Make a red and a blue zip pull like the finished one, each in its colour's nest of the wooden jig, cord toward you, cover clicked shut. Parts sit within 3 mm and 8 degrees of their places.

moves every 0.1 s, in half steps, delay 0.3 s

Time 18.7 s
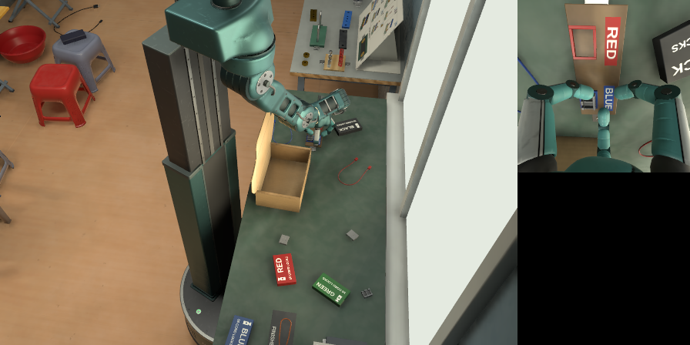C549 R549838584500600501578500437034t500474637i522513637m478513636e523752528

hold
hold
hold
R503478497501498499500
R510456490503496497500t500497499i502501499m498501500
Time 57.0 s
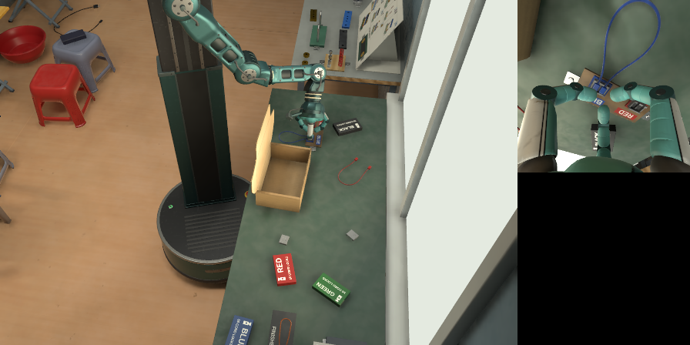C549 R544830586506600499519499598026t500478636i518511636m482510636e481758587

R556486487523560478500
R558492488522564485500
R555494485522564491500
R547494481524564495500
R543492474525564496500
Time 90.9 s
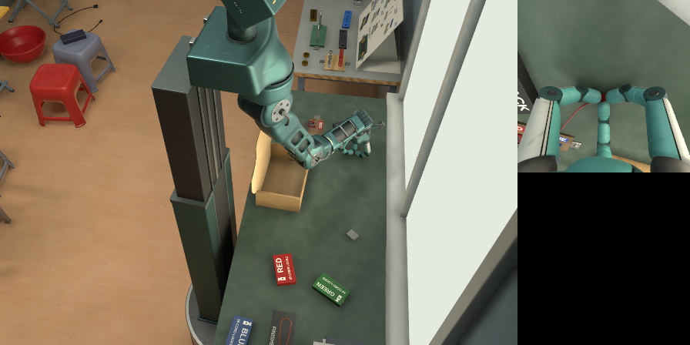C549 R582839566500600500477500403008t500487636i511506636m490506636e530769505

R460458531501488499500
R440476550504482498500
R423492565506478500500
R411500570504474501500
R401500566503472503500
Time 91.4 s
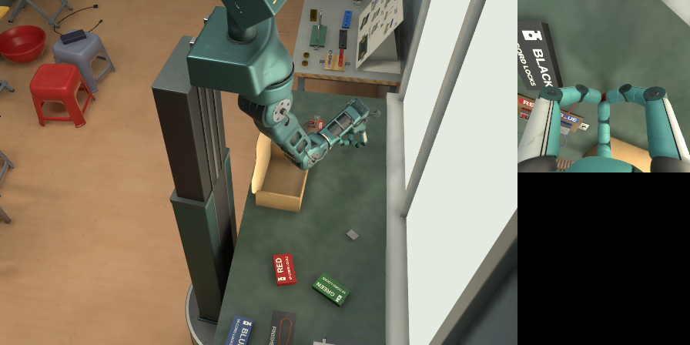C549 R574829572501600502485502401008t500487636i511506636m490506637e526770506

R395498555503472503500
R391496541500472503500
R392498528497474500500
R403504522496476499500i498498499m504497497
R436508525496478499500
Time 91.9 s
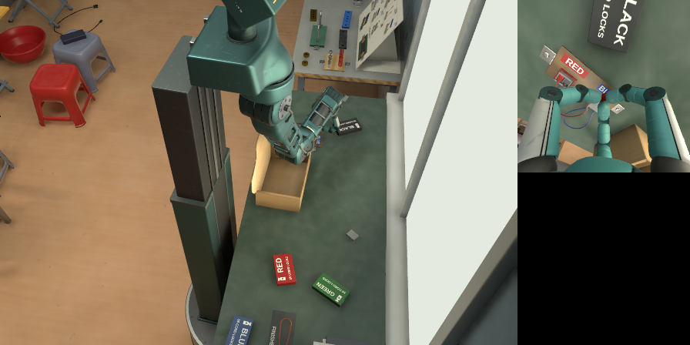C549 R548829588499600504510504401008t500487636i511506636m490506637e518771511

R473508532496480499500
R520506537497482500500
R550504538499486501500
R558502532500490500500
R548502522500494500500m503497497
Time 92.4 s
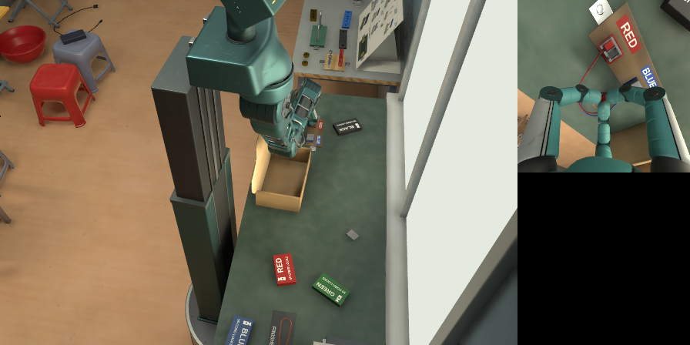C549 R535830596500600499530499405008t500487636i511506636m490506637e516767518

R533500514500496500500m503497497
R519500509m503497497
R509500503m503497497
R503500500
hold
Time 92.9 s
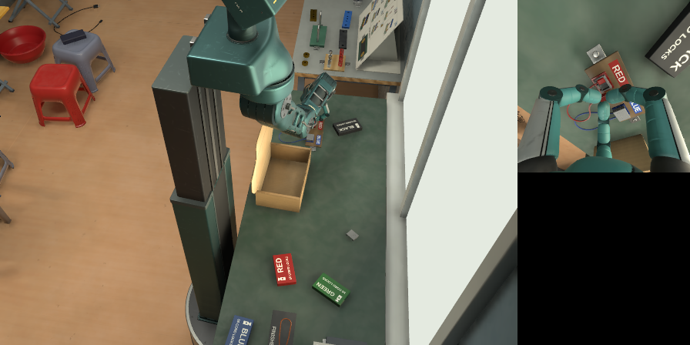C549 R546831601500600499535499406008t500487636i511506636m490506637e523760527

Rm503497497
R499502501i498498499m503497497
R499512499501500499500i498498499m503497497
R497520497503502497500i498498498m503497497
R497522497i498498498m503497497
R499516499i498498498m503497497
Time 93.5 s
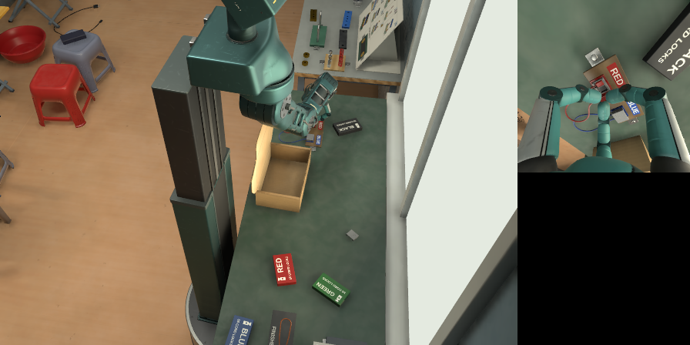C549 R546831602500600499535499406008t500487636i511506636m490506636e524759528

R500512500i498498498m503497497
R500510500t500502499i499498499m502497498
R500506500t500501500i500499500m501499500
Rt500499500i501500500m499500500
R501500499t500498500i501501500m499501500
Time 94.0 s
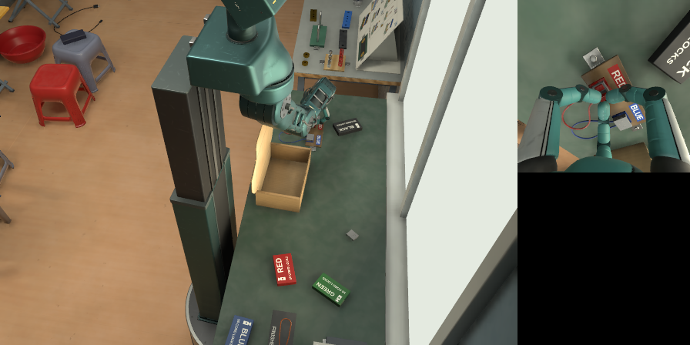C549 R546836601501600500534500406008t500487636i511506636m490506636e524759528

Rt500497500i502501500m498501500
Rt500497500i503502500m497502500
Rt500495500i505503500m494503500
hold
hold
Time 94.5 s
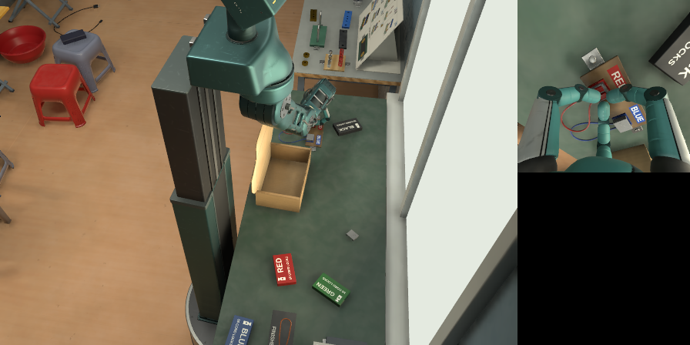C549 R546836601501600500534500406012t500485636i512507636m489507636e524759528

hold
hold
hold
R501476499503500500500
R503450494506502500500t500497500i503501500m497502500
R505432483513502495500t500491500i507504500m492504500
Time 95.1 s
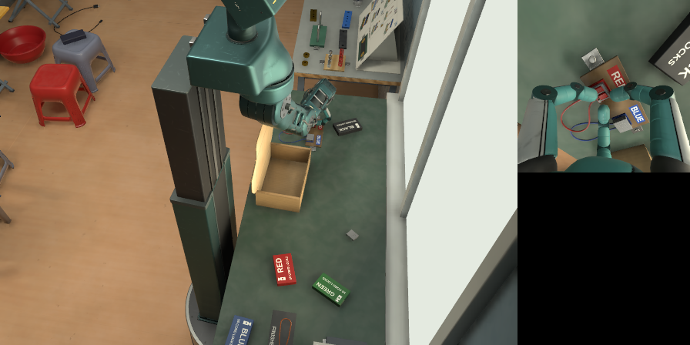C549 R546836601501600500534500406022t500480636i517510636m483510636e524759528

R506424473519504491500t500490500i509505500m491505500
R511416461522508491500
R515406448524510492500
R523404434520512494500
R528414422510514498500
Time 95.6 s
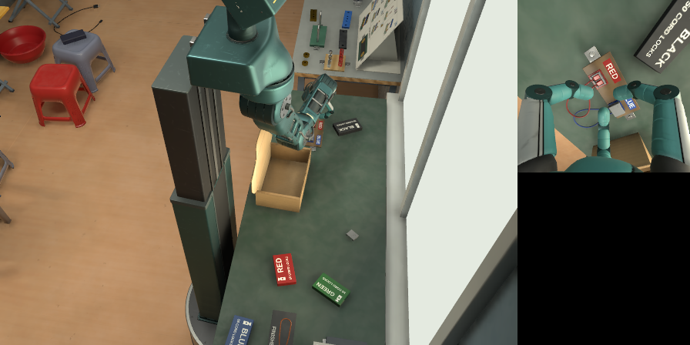C549 R547821598506599512532509406039t500471636i524514636m476514636e519769514

R531434411503518500500
R533460402499520501500
R533492402504520496500
R530520408515518487500
R521540421526514478500
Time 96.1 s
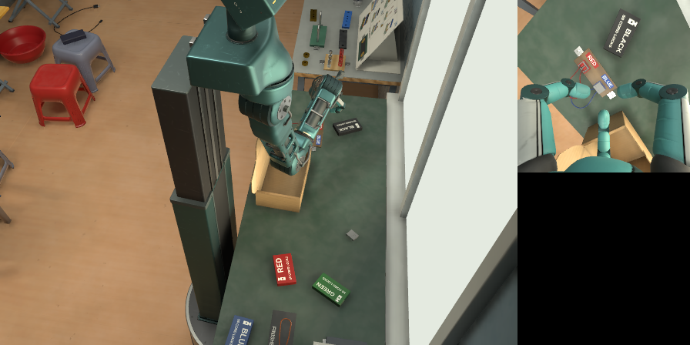C549 R554799578512597523520520404044t500469636i526515636m474515637e516775498

R515548437537510472500
R510544454537508472500
R507536469529506478500
R506524484518504487500
R505512494
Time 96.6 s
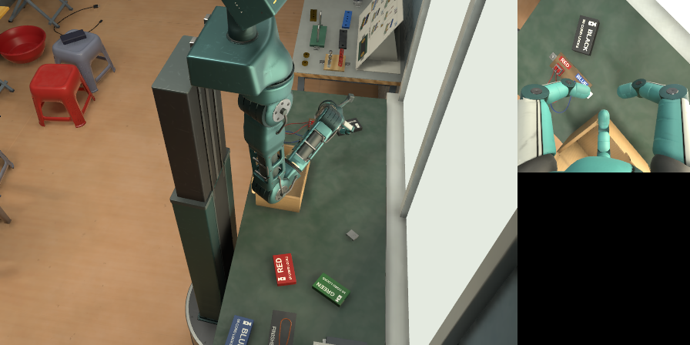C549 R561806558531586541513539409044t500469636i526515636m474515637e496779474

hold
hold
hold
R497494500
R499482501e499484499
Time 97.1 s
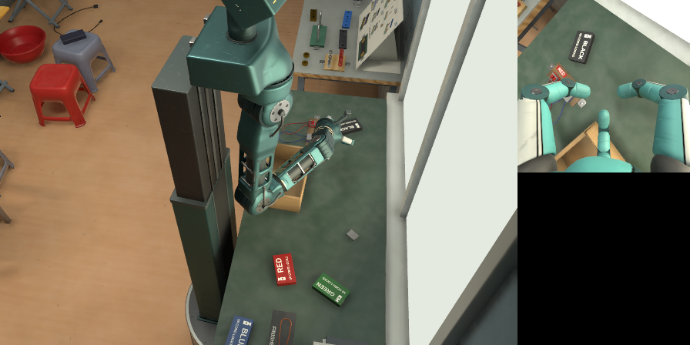C549 R562810555538578549514547413044t500469636i526515636m474515637e491779470

R500468500e500466500
R501454501e500456500
R500446500e500456500
R500448500e500456500
R500454500e500456500
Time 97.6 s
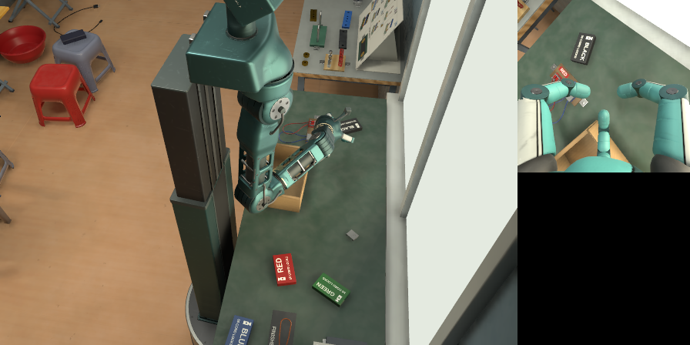C549 R562805555538578549514547413044t500469636i526515636m474515637e491773470

R500460500e499456499
R500470500e499456499
R500486500e499472499
hold
hold
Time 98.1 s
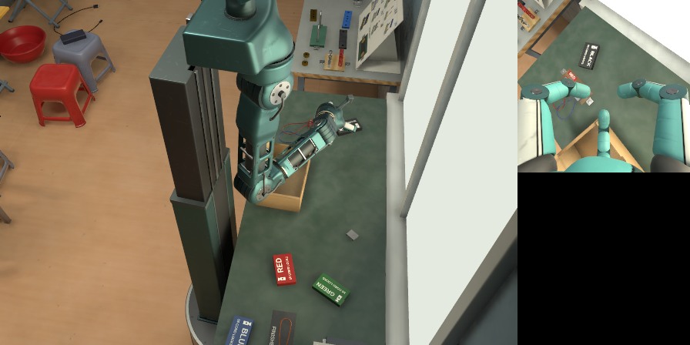C549 R562792555538578549514547413044t500469636i526515636m474515637e491761470

hold
hold
R505504480500508508500
R511512459501518517500
R516522433498530526500
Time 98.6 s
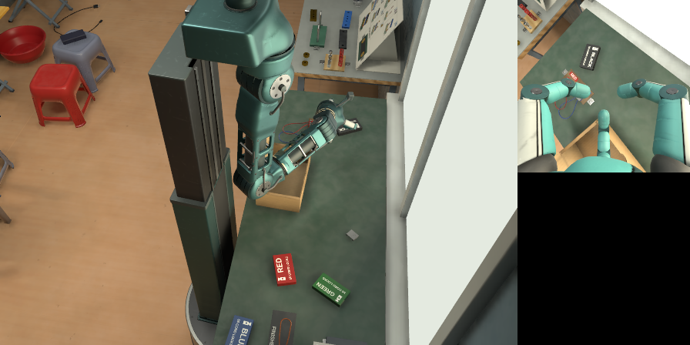C549 R562791555538578549514547413044t500469636i526515636m474515637e491760470

R519528412497540533500
R521532394497548538500
R522536385496554540500
R521540380493556537500
R519540379489558536500
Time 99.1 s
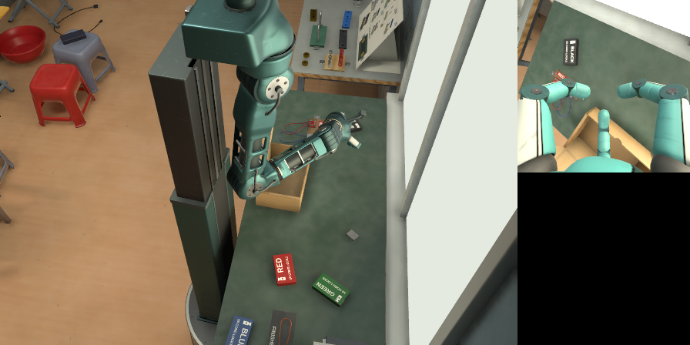C549 R565796539531586540482546413044t500469636i526515636m474515637e486759470

R514542379486558533500
R514544379486558530500
R511550382485558527500
R510554384483556525500
R506560391481552521500
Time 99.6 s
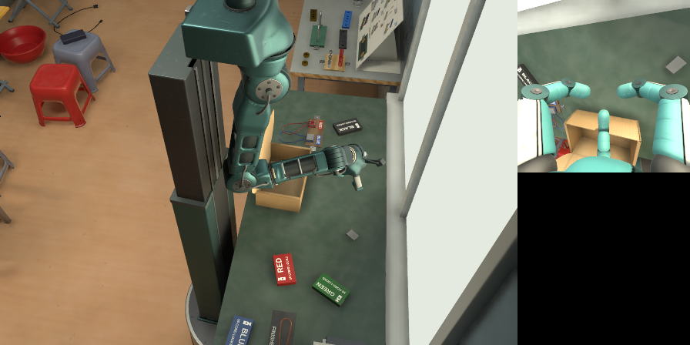C549 R570809503515597519425523438044t500469636i526515636m474515637e482759476

R503566402482546516500
R501568428486534512500
R502564453489522506500
R500548476492512503500
R500530492
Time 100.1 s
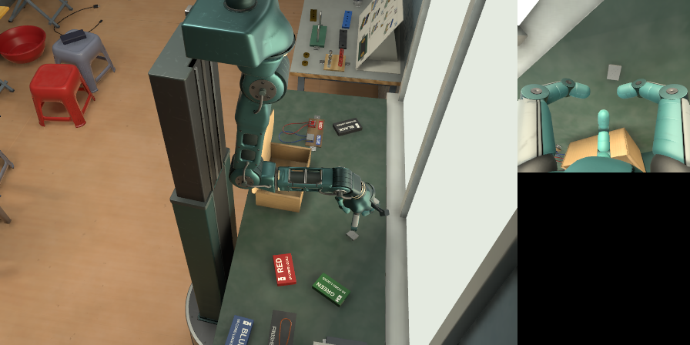C549 R570825477501600503403502476044t500469636i526515636m474515637e487760479

R501516499
R500506500
hold
hold
R499516504t500502500i498499500m502499500
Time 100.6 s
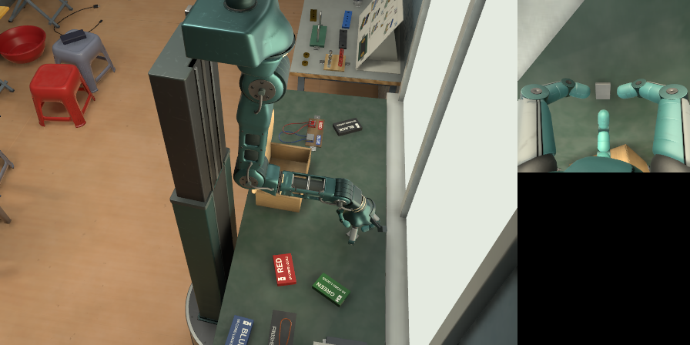C549 R570833473500600499402500481044t500469636i526515636m474515637e489760479

R496532510501502499500t500503500i498499499m503498499
R496534507i498499500m502499500
R497526503i498499499m502499499
R500516500i500500501m500500501
hold
hold
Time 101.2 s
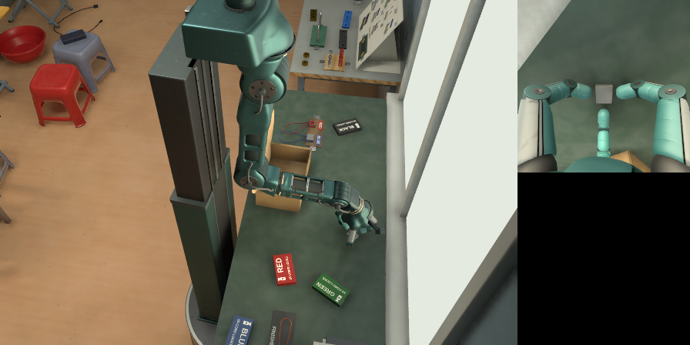C549 R570838475501600500402501482039t500472636i524514636m476514636e490760479

Rt500502500i498499500m503499500
Rt500504501i495497500m505497500
hold
Rt500504500i496497500m505497500
Rt500503500i495497500m505497500
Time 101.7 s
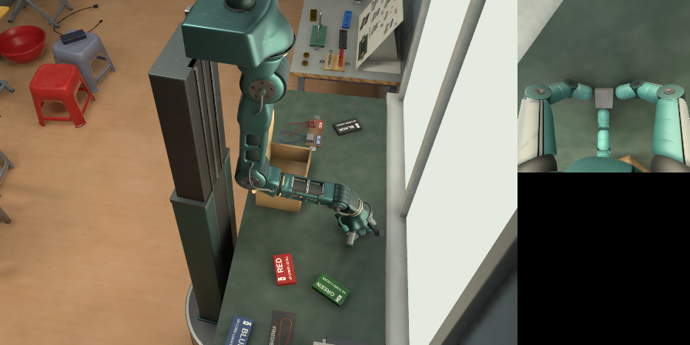C549 R570840475501600500402501482035t500474636i523513637m478513637e490760479

Rt500499499i499499499m501499499
Rt500501498i496498497m503498497
hold
Rt500504499i496497498m504498498
hold
hold
